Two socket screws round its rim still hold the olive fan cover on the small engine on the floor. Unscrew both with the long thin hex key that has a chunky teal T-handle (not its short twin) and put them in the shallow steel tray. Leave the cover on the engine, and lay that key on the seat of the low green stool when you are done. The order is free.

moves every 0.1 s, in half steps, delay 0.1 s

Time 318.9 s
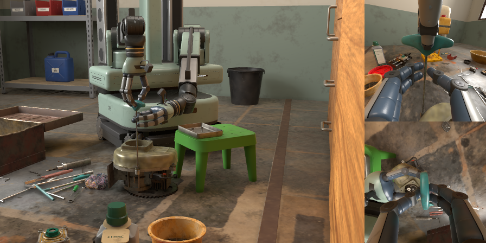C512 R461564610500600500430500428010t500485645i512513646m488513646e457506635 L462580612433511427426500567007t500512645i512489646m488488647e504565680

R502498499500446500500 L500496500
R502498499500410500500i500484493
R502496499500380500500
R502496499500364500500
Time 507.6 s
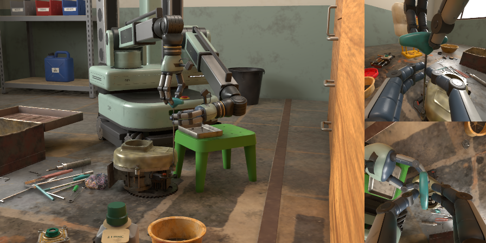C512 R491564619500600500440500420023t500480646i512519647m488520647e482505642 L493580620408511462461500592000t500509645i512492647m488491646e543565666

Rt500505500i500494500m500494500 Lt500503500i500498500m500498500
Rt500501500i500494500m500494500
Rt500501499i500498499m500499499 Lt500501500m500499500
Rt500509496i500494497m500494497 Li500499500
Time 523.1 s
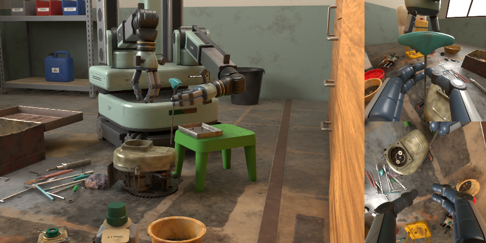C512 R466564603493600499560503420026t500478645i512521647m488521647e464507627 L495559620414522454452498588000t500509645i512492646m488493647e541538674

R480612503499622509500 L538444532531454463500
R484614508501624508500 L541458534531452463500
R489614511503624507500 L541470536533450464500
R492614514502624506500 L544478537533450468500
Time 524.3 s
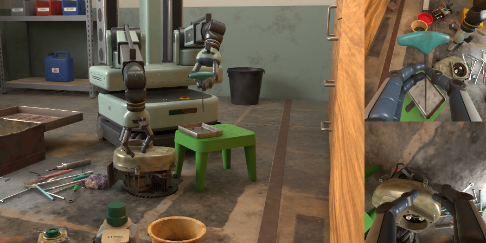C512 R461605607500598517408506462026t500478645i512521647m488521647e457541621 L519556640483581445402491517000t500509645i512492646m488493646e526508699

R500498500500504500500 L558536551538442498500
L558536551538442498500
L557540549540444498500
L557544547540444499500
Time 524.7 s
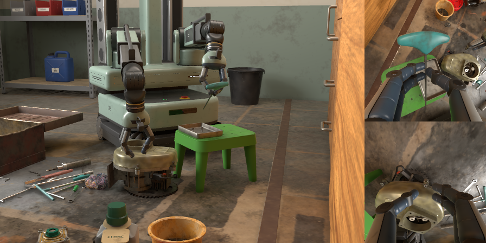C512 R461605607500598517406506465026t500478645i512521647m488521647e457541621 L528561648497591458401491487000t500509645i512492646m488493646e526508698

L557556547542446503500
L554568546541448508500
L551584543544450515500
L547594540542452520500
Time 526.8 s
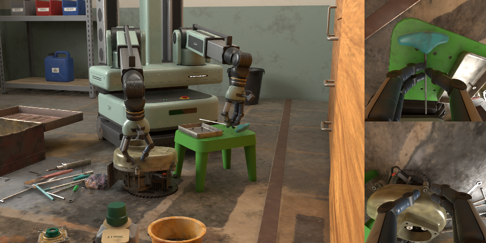C512 R461613608500598517407506465021t500481646i512519647m488519647e457548622 L545595665483598494427483434000t500509645i512492646m488493646e548532692

hold
hold
hold
hold
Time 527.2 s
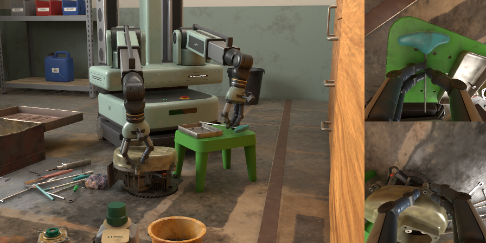C512 R461614608500598517407506465021t500481646i512519647m488519647e457549622 L545596665481598492427481434000t500509644i512492646m488493647e548533693

L500502500
L500506500
L500508500
L500508500
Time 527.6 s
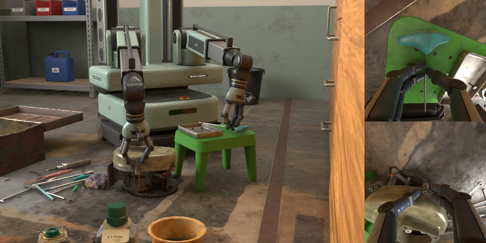C512 R461614608500598517407506465021t500481646i512519647m488519647e457549622 L545597665481598492427481434000t500509644i512492646m488493647e548533693

L500506500
L500504500
L500498500
Lm500509496
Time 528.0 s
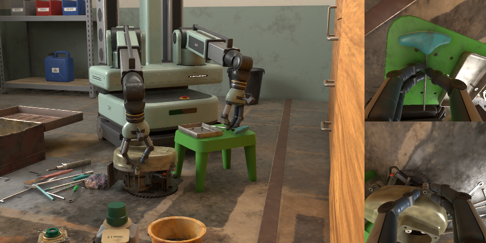C512 R461614608500598517407506465021t500481646i512519647m488519647e457549622 L545598665481598492427481434000t500509644i512493646m488493647e548534693

hold
hold
hold
hold
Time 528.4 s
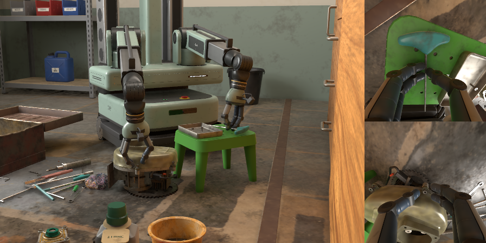C512 R461614608500598517407506465021t500481646i512519647m488519647e457549622 L545598665481598492427481434000t500509644i512493646m488493646e548534693

R500502500 Lt500494497i500505498m500504498
R499508503 Lt500499500i500501500m500501500
R499512503 Lt500502500i500498500m500498500
R499512503 L500496500t500503500i500496500m500496500
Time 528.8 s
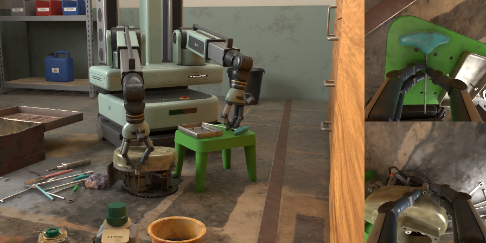C512 R461615608500598517407506465021t500481646i512519647m488519647e457549622 L545598665481598492427481434001t500511645i512493646m488493646e548534693

R501510502 Lt500508500i500490500m500489500
R501508502 L500494500t500509500i500489500
Lt500505500i500493500
R500502500 Li500496501m500497500
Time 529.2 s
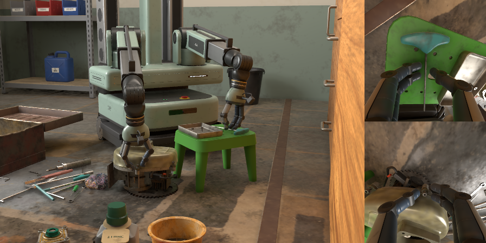C512 R461617609500598517407506465021t500481646i512519647m488519647e457551622 L545597665481598492427481434020t500519645i512482646m488483647e548534693

R500500500 L500496500i500499501
hold
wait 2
Rt500506500i500494500m500495500 L501486502t500510500i500491500m500490500
L503470503498502501500
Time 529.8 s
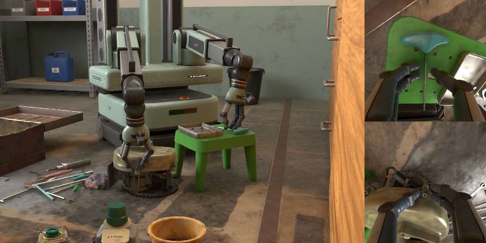C512 R461618609500598517407506465021t500481646i512519647m488519647e457552622 L545597665481598492427481434020t500519645i512481647m488482646e548533693

Rt500506500i500494500m500495500 L507440508495506498500i500492500
Rt500506500i500494500m500495500 L512418510490512497500
Rt500506500i500494500m500495500 L520410514477526492500
Rt500501500i500494500m500495500 L529416515466538489500
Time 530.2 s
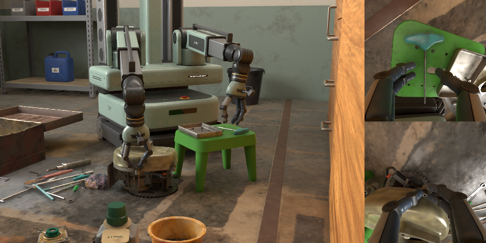C512 R461618609500598517407506465006t500488646i512511647m488512647e457551622 L546587666482598490424480438040t500529645i512472647m488472647e548524697

Ri500494499m500495500 L534434517458550486500
Rm500495500 L536450516453554484500
Rt500505498i500498499m500499499 L535462514450556483500
Rt500508497i500497498m500497498 L537464514449556483500
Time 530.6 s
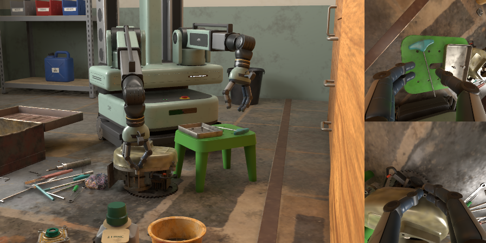C512 R461618609500598517407506465002t500488646i512505647m488508647e457551622 L551577668484595471409475467040t500529645i512472647m488472647e551519710

Rt500511496i500495498m500495497 L537466514449558483500
L537466514450558483500
Rm500494497 L537468514450558483500
Ri500498499m500493497 L539468513450556483500
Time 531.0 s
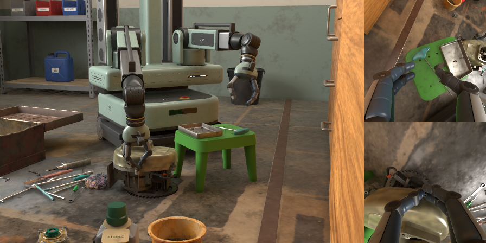C512 R461618609500598517407507465000t500491645i512502645m488509647e457551622 L556572669481586453402479500040t500529645i512472647m488472647e556519720

L537468512451554484500
L534472511456550485500
L527478509465540488500
L519484505476528492500
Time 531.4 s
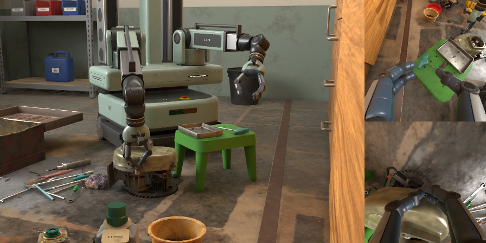C512 R461618609500598517407507465000t500491645i512501645m488509646e457551622 L563566671470572438407494537040t500529645i512472647m488472647e567521730

hold
L505494502493506498500
L503496501497502499500
hold
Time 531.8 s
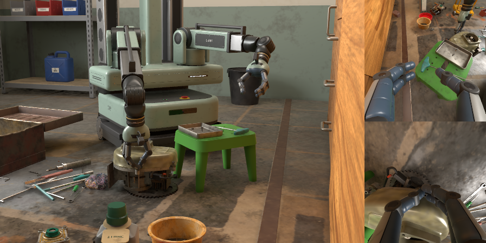C512 R461618609500598517407507465000t500491645i512501645m488509646e457551622 L565564672467568435411500546040t500529645i512472647m488472647e569522731

L500498500
hold
R498496501
R498494501
R498490501
R498488501
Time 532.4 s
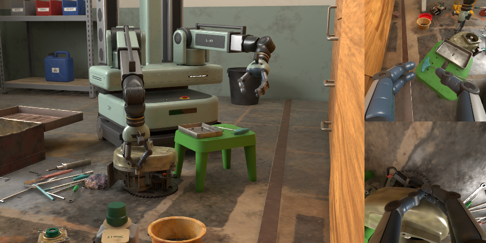C512 R461617609500598517407507465000t500491645i512501645m488509646e457551622 L565564672467568435411500546040t500529645i512472647m488472647e569522731

R498486501
R500486500
R501484497
R500484496m500491496
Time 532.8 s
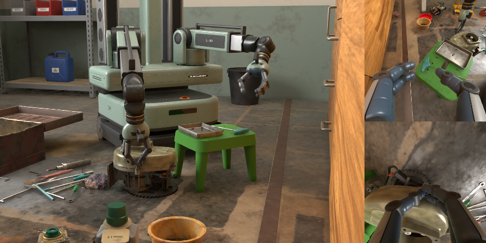C512 R461615609500598517407506465000t500492645i512501645m488509647e457550622 L565564672467568435411500546040t500529645i512472647m488472647e569522731

R500484496
hold
R500494500
hold
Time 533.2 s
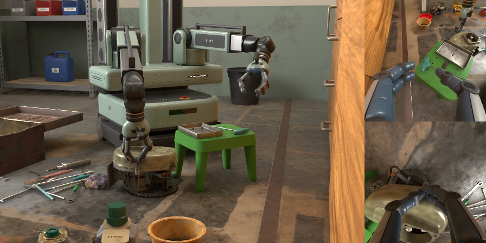C512 R461613608500598517407506465000t500492645i512501645m488509647e457548622 L565564672467568435411500546040t500529645i512472647m488472647e569522731

hold
R499490498
R501478497
R500456494
R503436492
R516414498
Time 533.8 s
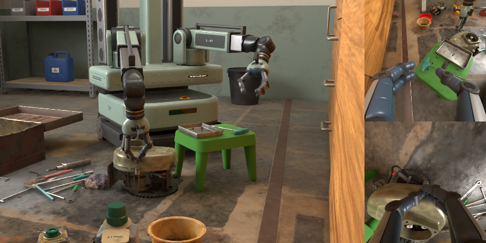C512 R461609608500599517407506465000t500492645i512501645m488509647e457543621 L565564672467568435411500546040t500529645i512472647m488472647e569522731

R535400508500498500500
R562404528500496500500
R584420547500494500500
R601438562500492500500
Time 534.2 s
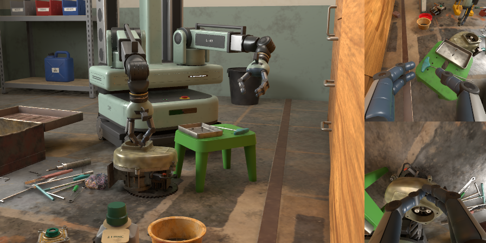C512 R467594610500599517407506464000t500492645i512501645m488509647e464530625 L565564672467568435411500546040t500529645i512472647m488472647e569522731

R610450569502492499500
R613456572502492499500
R613460572502492499500
R611460573500492500500
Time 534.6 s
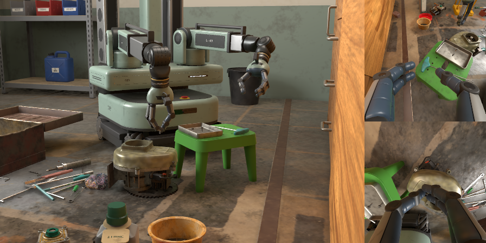C512 R485586621499599517409506460000t500492645i512501645m488509647e480524635 L565564672467568435411500546040t500529645i512472647m488472647e569522731

R613460572500492500500
R614474574500492500500
R612492575
R605520573502496499500
